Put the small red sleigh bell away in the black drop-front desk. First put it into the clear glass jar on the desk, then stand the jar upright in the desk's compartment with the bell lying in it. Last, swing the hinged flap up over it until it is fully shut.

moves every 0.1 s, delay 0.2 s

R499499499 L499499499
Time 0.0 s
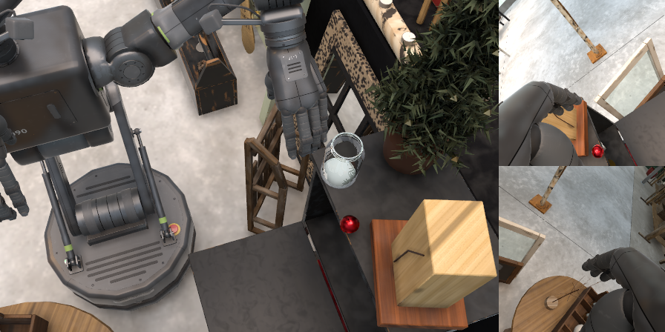C562 R415657332500600500529500404096t515488623i521606624m504606625r487607622l472604602e334637349 L511674363500600500470500595096t515512623i521394624m504394625r487393622l472396602e504670450

hold
R499500500 Li501500500r500511501l500502501
Li502500500m501500500r500542494l502524507
Lm502500500r502564467l506554496
Li502500500r503553448l507562468
Lr502525452l504540454
Ll502514464
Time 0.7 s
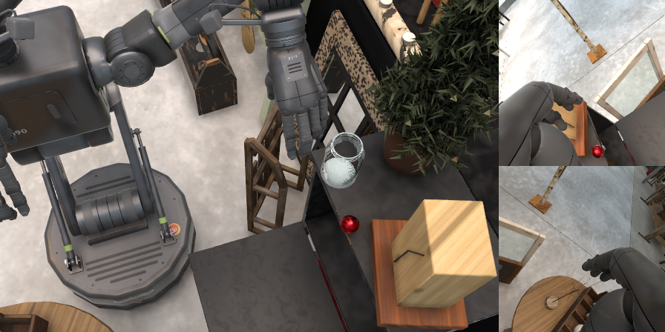C562 R415657332500600500529500404096t515488623i521606624m504606625r487607622l472604602e334637349 L511674363500600500470500595096t515512623i523395624m505394625r488448605l475435606e504670450

hold
Li500502501r500500497l501499493
L501502499t500494501i500509501m500506500
L503507498500499499500t500489501i500514501m500512500
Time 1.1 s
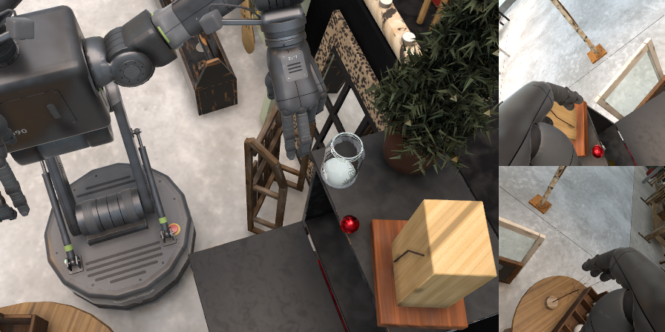C562 R415657332500600500529500404096t515488623i521606624m504606625r487607622l472604602e334637349 L511674363500600500470500595096t515512623i524395624m506394625r490460567l478462564e504670450

L509516496501499498500t500489501i500512500m500512500
L517526493501498498500t500488500i500510499m500512500
L522536491501497497500t500487500i500511500m500512500
L525542490502496496500t500488500i500505500m500512500
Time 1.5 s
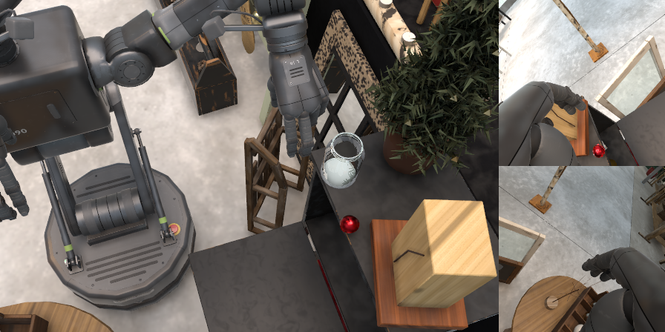C562 R415657332500600500529500404096t515488623i521606624m504606625r487607622l472604602e334637349 L514679362501600500469500595079t515501624i524409625m506405625r490460566l479461559e506674450

L527543489502496496500t500494500i500505500m500505500
L527544489502496496500t500499500i500501500
L526543490501497496500t500493500i500505500m500502500r500500499
L526544490501497496500t500498500i500501500r500500501
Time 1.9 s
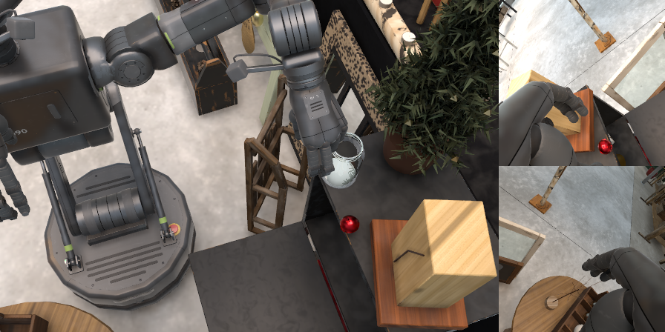C562 R416657332500600500529500404096t515488623i521606624m504606625r487607622l472604602e334637349 L526697358506600503464499593058t515490624i524417625m506417625r490460566l479461559e510684448

L526545490501497496500t500495500i500503500m500503500r501500500
L524545491501497496500t500502500i500499500m500501500r500500501
L523545491501497497500
L521546492501498498500t500502500
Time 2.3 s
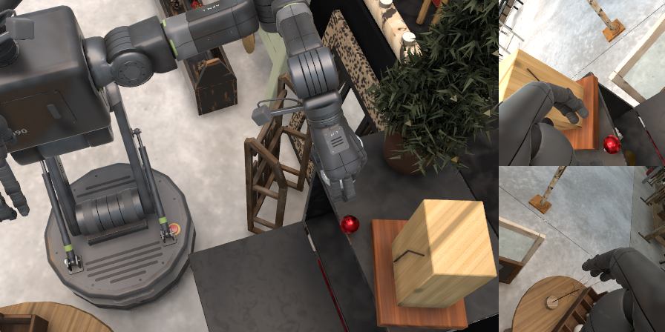C562 R415657332500600500529500404096t515488623i521606624m504606625r487607622l472604602e333637349 L537716354511599505460500592051t515486624i524420625m506419625r490460566l479461559e513695446

L519545493501498498500
L516542494
L511532496
L506522498
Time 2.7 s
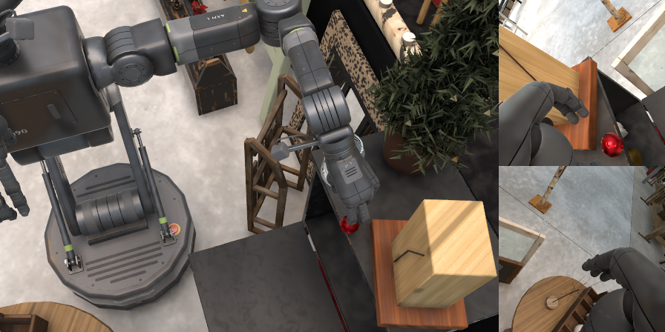C562 R416657332500600500529500404096t515488623i521606624m504606625r487607622l472604602e333637349 L546735351513599507457499590054t515488624i524419625m506419625r490460566l479461559e514700445

L503511499
hold
hold
hold
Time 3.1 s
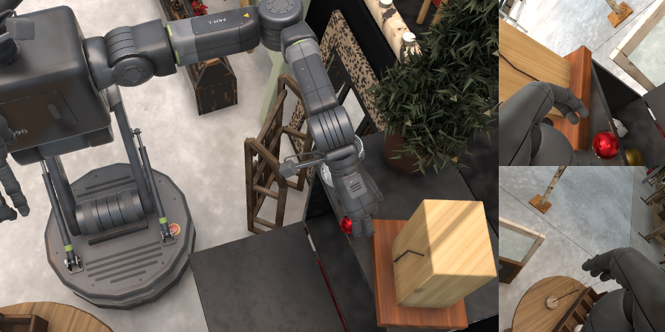C562 R416657332500600500530500404096t515488623i521606624m504606625r487607622l472604602e333637349 L549744350514599507457500590054t515488624i524419625m506419625r490460566l479461559e514702445

hold
hold
L498498499
hold
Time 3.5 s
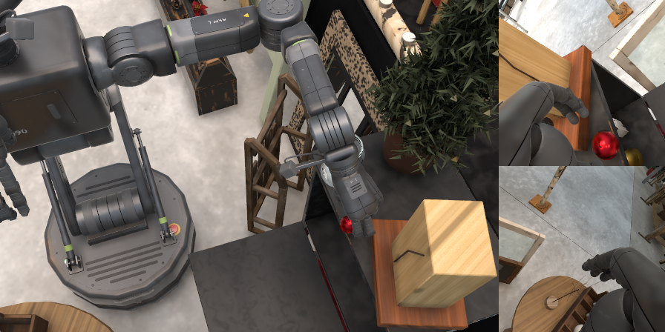C562 R415657332500600500529500404096t515488623i521606624m504606625r487607622l472604602e333637349 L549744350514599507457500590054t515488624i524419625m506419625r490460566l479461559e514702445

hold
hold
hold
L499501500
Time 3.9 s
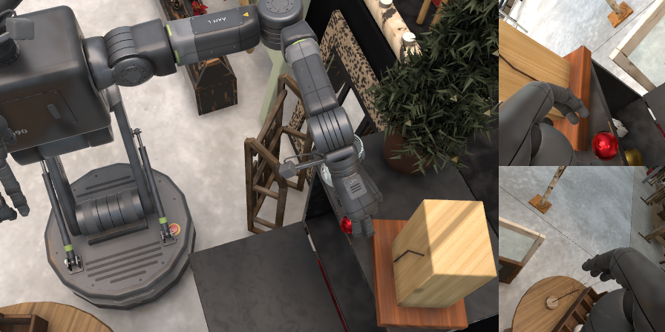C562 R415657332500600500529500404096t515488623i521606624m504606625r487607622l472604602e333637349 L549744350514599507457500590054t515488624i524419625m506419625r490460566l479461559e514701445

L500506500
L501513501e500525501
L502519502500500499500t500498500i500502500m500502500e500532500
L502521502t500495500r500500499e499529500
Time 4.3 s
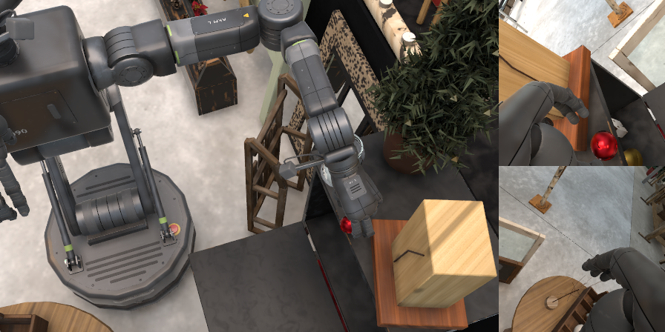C562 R415657332500600500529500404096t515488623i521606624m504606625r487607622l472604602e333637349 L549745350514599507457500590054t515488624i524419625m506419625r490460566l479461559e514705445

L502519502t500498500r501500500e498517503
L501514502t500495500i500503500m500503500r500500499e498512503
L500509501t500501500i500501500m501501500r500500501
L499504500
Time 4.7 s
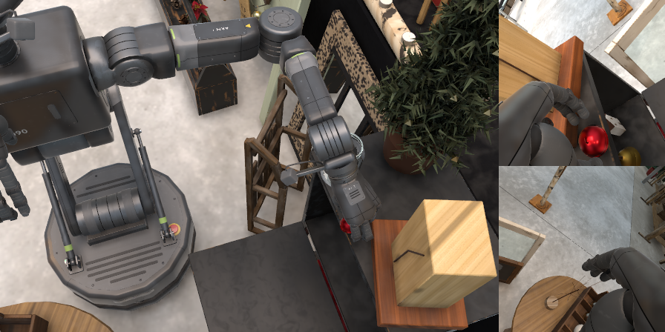C562 R416657332500600500530500404096t515488623i521606624m504606625r487607622l472604602e333637349 L550754351514599507457500590049t515485624i524421625m506421625r490460566l479461559e513714445

hold
Lt500501500m500499500
Lt500497500i500503500m500503500
Lt500495500i500505500m500505500
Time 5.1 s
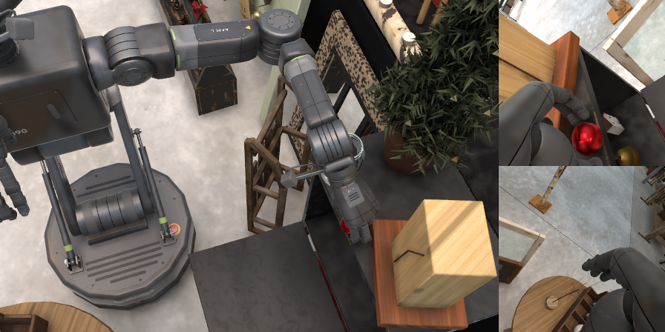C562 R415657332500600500529500404096t515488623i521606624m504606625r487607622l472604602e333636349 L550756351515599507457500590048t515485624i524422625m507422625r490460567l479461559e513715445

Li500505500r500500499
Lt500496500i500505500m500505500
Lt500496500i500505500m500505500
Lt500496500i500505500m500505500
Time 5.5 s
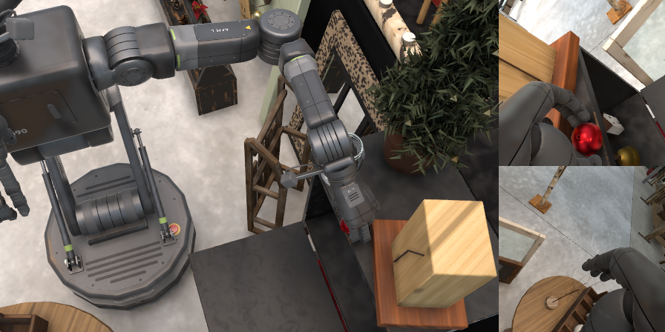C562 R415657332500600500529500404096t515488623i521606624m504606625r487607622l472604602e333637349 L550756351514599507457500590039t515481624i524426625m507426625r490460566l479461559e513715445

Lt500496500i500505500m500505500
Lt500501500i500505500m499500500
Lt500496499i500502499m500502499
Lt501489498i499503499m500505498r500499498l500500499
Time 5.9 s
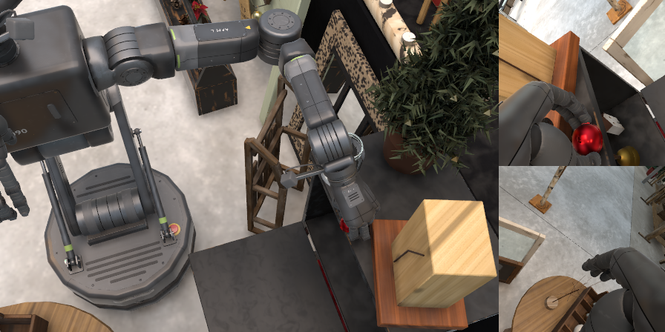C562 R415657332500600500529500404096t515488623i521606624m504606625r487607622l472604602e333636349 L550756351515599507457500590033t515479625i524431626m507430626r490460566l479461559e513715445

Lt501482496i499505498m500508497r500500497l500500497
Lt501487497i499505499m500506498l501500497
Li499506499m499507498r500500497
Lt501488498r500500497l501499498
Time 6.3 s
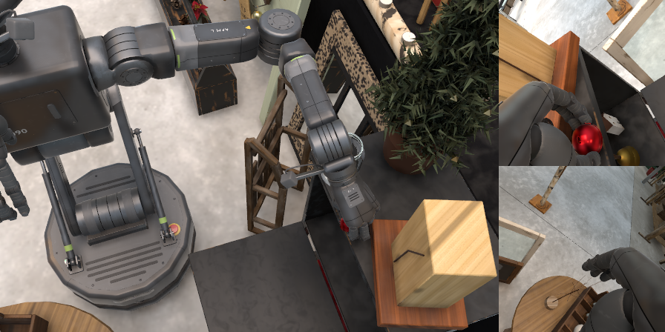C562 R415657332500600500529500404096t515488623i521606624m504606625r487607622l472604602e333636349 L550756351514599507457500590031t515477624i524432625m507431625r490460564l479461557e513715445

Lt501487498l500500498
Lm500507498r500500497l500500498
Lt501486497l500500498
Lr500499497l500499498
